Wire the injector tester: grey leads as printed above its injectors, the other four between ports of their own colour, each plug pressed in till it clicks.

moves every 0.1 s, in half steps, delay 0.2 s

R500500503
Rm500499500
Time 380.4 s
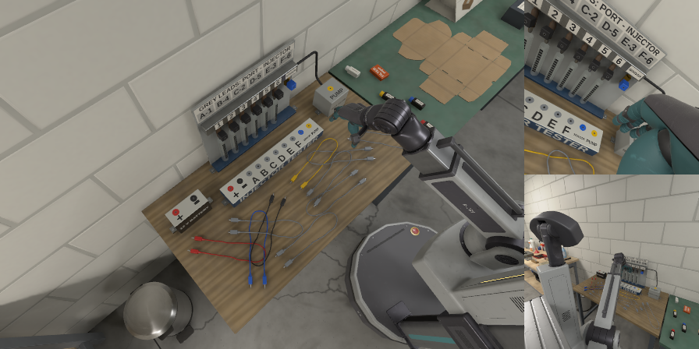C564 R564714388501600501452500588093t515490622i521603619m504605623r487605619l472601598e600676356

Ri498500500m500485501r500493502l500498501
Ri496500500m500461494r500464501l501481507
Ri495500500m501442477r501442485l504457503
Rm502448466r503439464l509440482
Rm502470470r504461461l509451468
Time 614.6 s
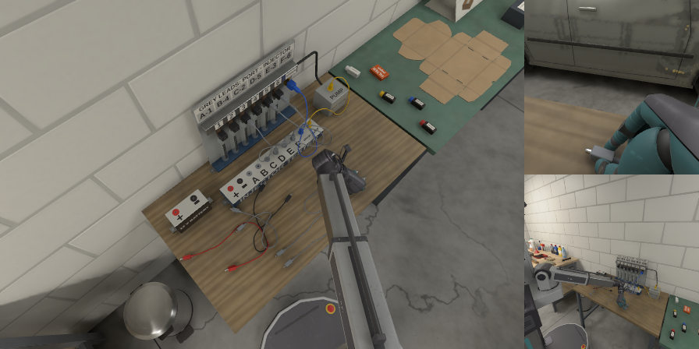C564 R596791378546582535561500421000t517537622i516562622m506535585r492531577l482532569e555742358

R499482501t500509497m501499496r500499496l501499496
R499474499m501499496r500499496l501499496
R500458494m500499496r500499496l501500497
R501444487499498501500m500499496r500499496l501500497
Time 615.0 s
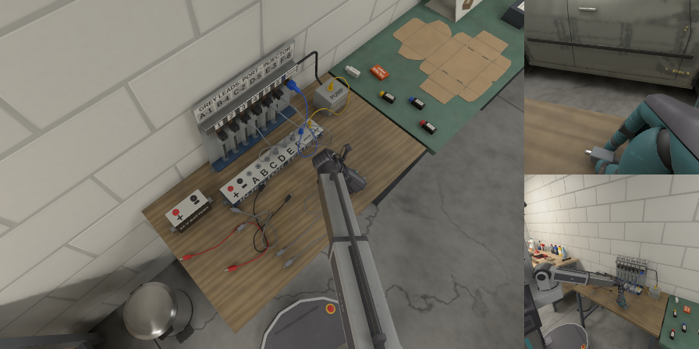C564 R597790378546582535561500421000t516537622i516561622m506533581r492530573l483530564e555741358

R500430477493482501500m500499496r500499496
R496422470486464503500t501510496m500499496r500499496l500500498
R489420469480450503500
R482428470477442500500m500500497r500500497l500501499
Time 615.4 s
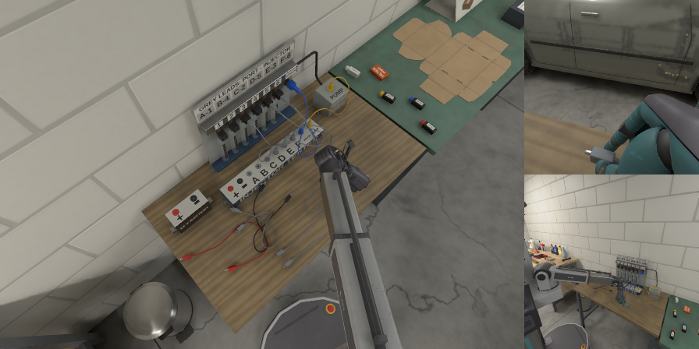C564 R596778375543583535565499424000t516537622i516561622m507532575r492528568l484530559e556731353

R475440475476440499500t501511496i501492498r500500497l500501499
R470448479476440496500t502513495i502490497m500501498
R469456483476440493500t502515494i502487496m500501498r500501498
R466462486475440492500t502512495i502489497r500501498
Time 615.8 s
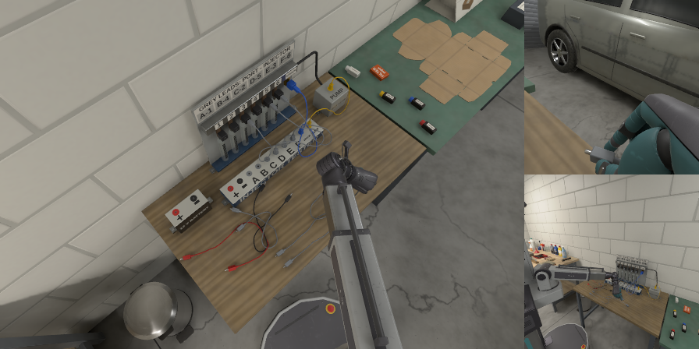C564 R592762369528589535589490456000t516537622i516562622m507532572r492528566l483530557e554716337

R460468489475440489500t501508497i501492498
R456472493476440487500
R453478496476440484500t501509497i501491498
R451482499476442482500
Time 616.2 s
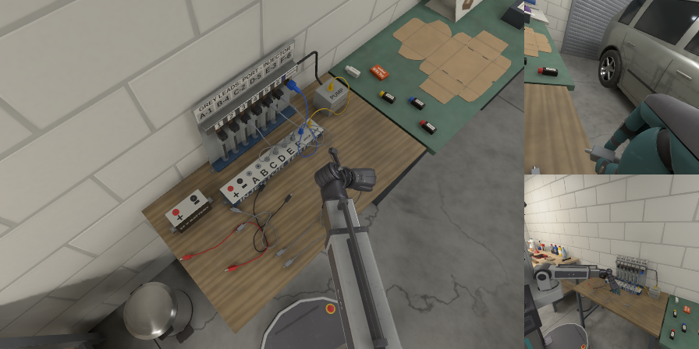C564 R585754365520594528598479501000t516538622i516562622m507533570r492529564l483531557e550709323

R448488501477442480500t501508497i501491498
R445492504479442479500t501510496i502489497
R442496507479442476500t501512495i502487497
R441500508480444475500t501515494i502485496
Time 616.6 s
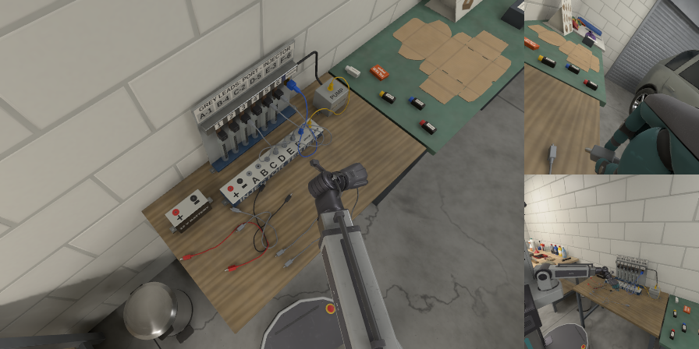C564 R575750364522596520585472545000t516538622i516562622m507533570r492529564l483531557e546705315

R438504511482444473500t502516493i503483495
R435506514483446472500t502518492i503481494
R431510518483446469500t502519492i503480494
R428514521484446467500
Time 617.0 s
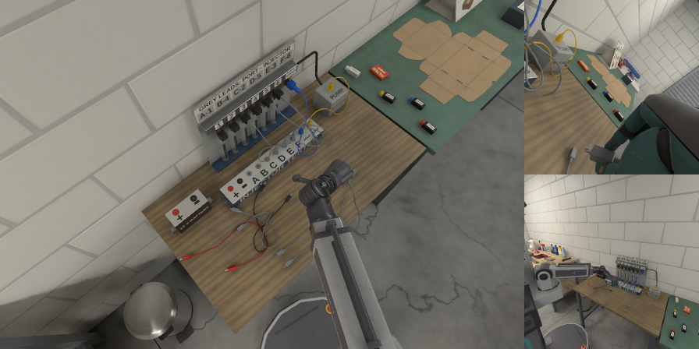C564 R562750366532593517552468579000t517538622i516561622m507533570r492529564l483531557e540706310

R426520523486446466500t502519491
R425524527489446466500
R421528531490446465500
R421530534492448463500i503483495
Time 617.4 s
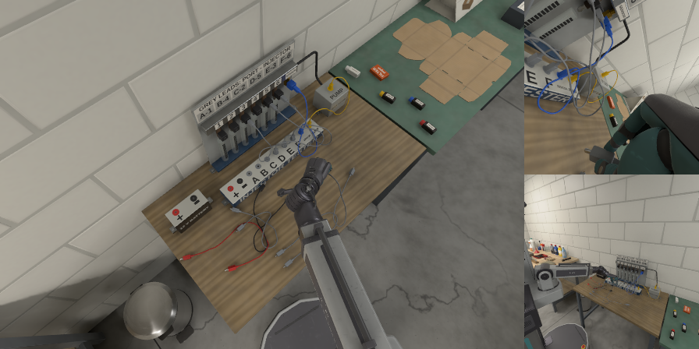C564 R548752370547586522510471595000t517537622i516560622m507533570r492529564l483531557e532710309

R417536538494448460500
R414538544494448460500
R408544552497450460500
R405546558500452460500
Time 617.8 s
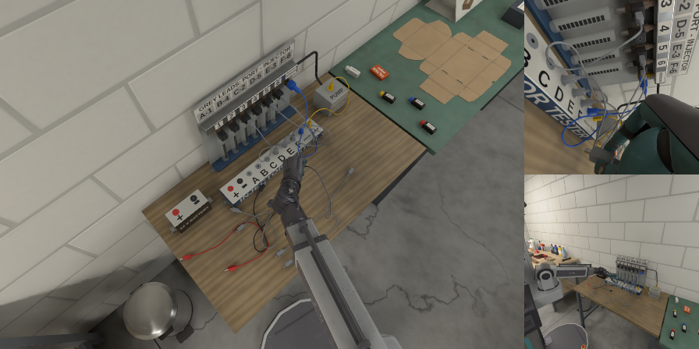C564 R533757376557574535471479593000t517537622i516560622m507533570r492529564l483531557e523717311

R411548561500458466500
R418542562500468475500
R434534561501482487500
R449524554
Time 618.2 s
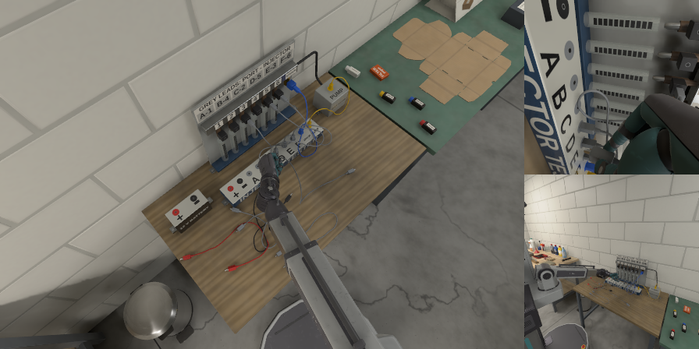C564 R512766389561555557434496575000t517537622i517560622m507533570r492529564l483531557e512728320

R465516541
R479508530499500501500t502518493i502486496
R489504517t500514495i501489497r499500498
Rt499512497i500491498
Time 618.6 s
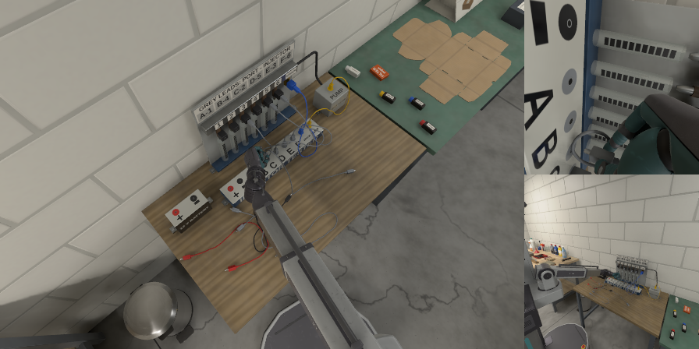C564 R500772399560551562428500569000t517537622i517560622m507533570r492529564l483531557e502734330

hold
Rt500513496i501491498r500500499
Rt500514495
R501500501
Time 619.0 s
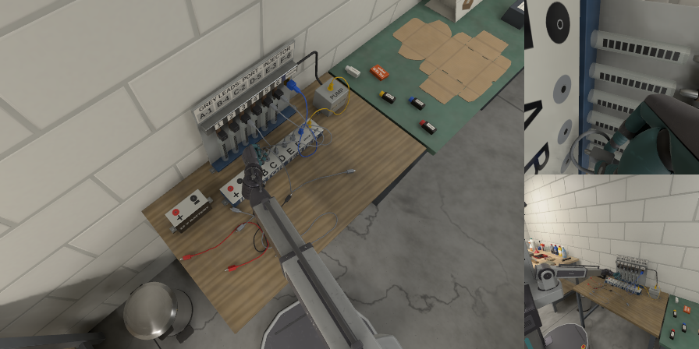C564 R498772401559552562428500569000t516536623i516560622m507533570r492529564l483531556e501734332

hold
R503500503
hold
R501500501
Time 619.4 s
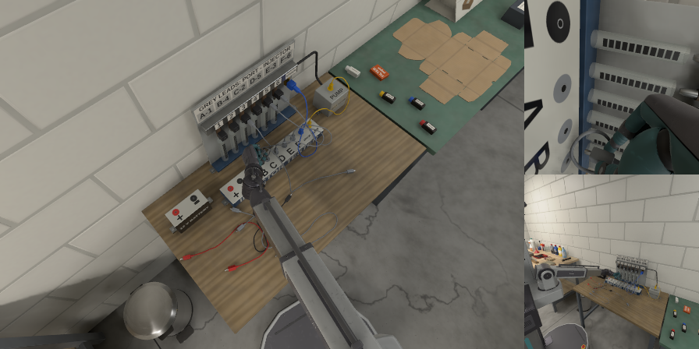C564 R499772401559552562428500569000t515536623i516560622m507533570r492529564l483531556e501734332

hold
hold
R504494487496500504500
R511490475492500506500
R520494469
